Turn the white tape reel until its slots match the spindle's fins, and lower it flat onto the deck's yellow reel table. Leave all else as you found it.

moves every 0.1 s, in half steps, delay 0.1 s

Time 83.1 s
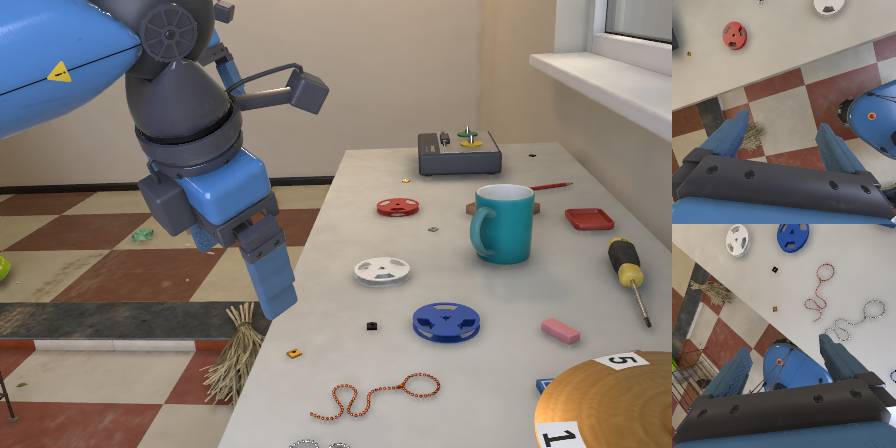C520 R476553367508590542562529427094e400510307 L452540488531595505446522419094e393510421

hold
L506504494498498498500
L519510485496494496500
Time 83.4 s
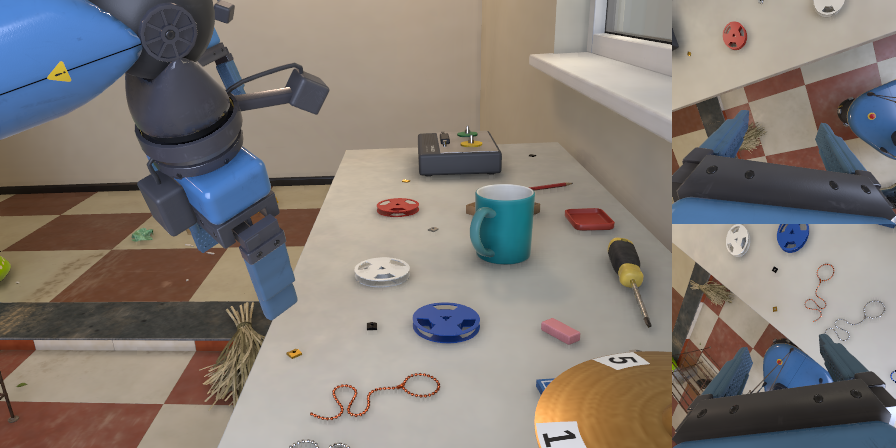C520 R476553367508590542562529427094e400510307 L452540488532595505446522419094e393510421

L535518472494492492500
L548526458493488488500
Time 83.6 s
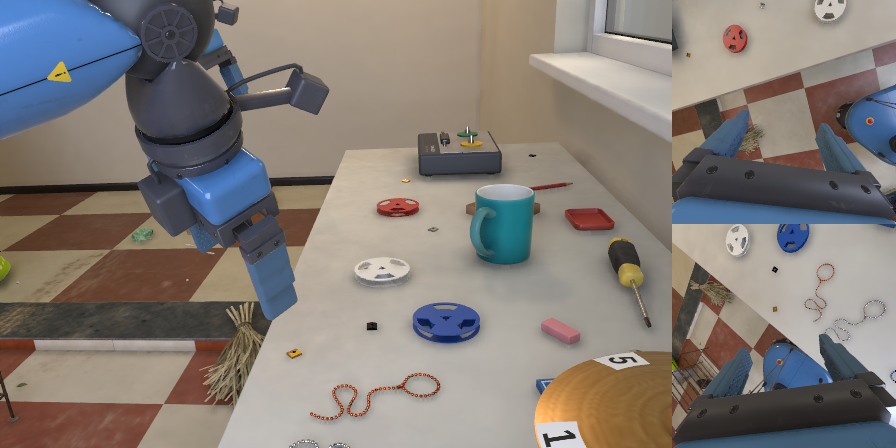C520 R476553367508590542562529427094e400510307 L455542486533594504448522417094e393510421

L558532449493484484500
L567536445491482482500
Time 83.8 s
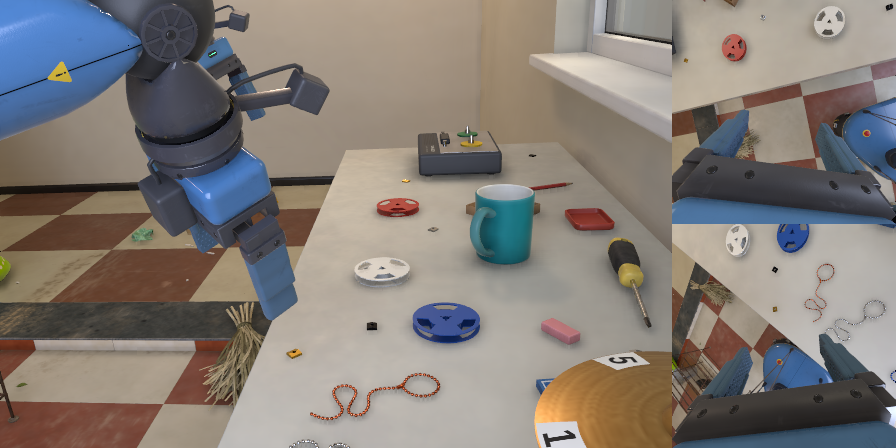C520 R476553367508590542562529427094e400510307 L463546479540592503456522413094e391511417

L571538441489480481500
L573538441489480481500
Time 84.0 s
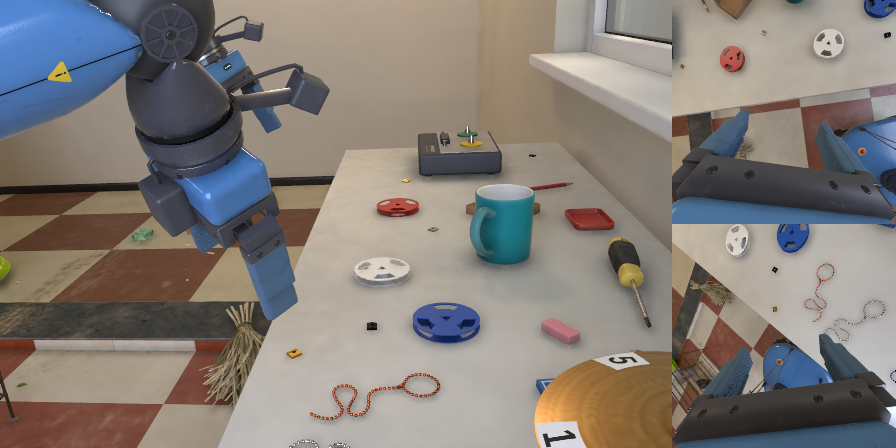C520 R476553367508590542562529427094e400510307 L469549475544590503462521410094e390511415

L573538441489480479500
L571538441489480479500
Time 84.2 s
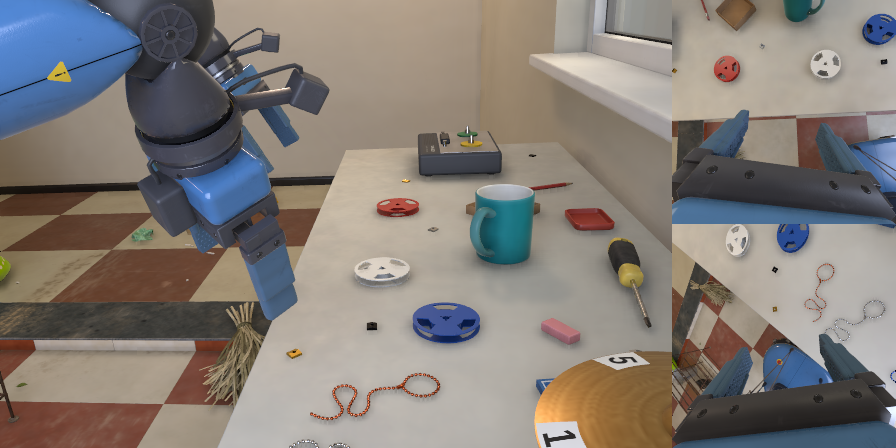C520 R476553367508590542562529427094e400510307 L477554468550587503470520407094e389511413

L571538441487480481500
L573536441487480481500
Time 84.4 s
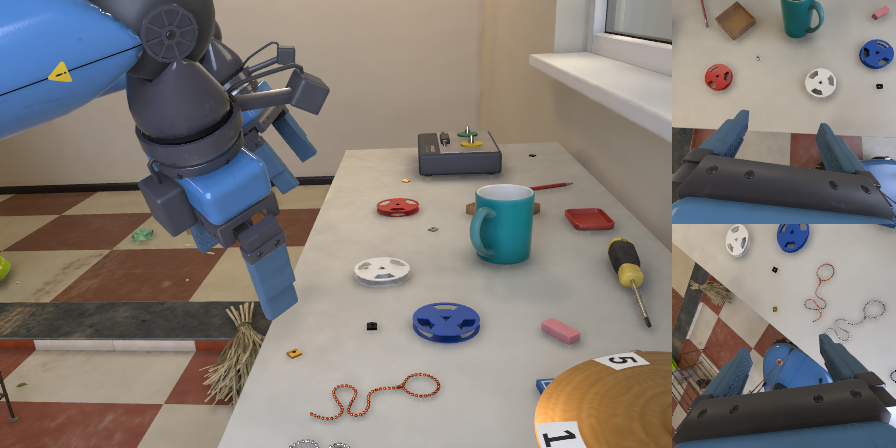C520 R476553367508590542562529427094e400510307 L485558461556583503479517404094e388511411

L573536443487478481500
L571536443487478481500
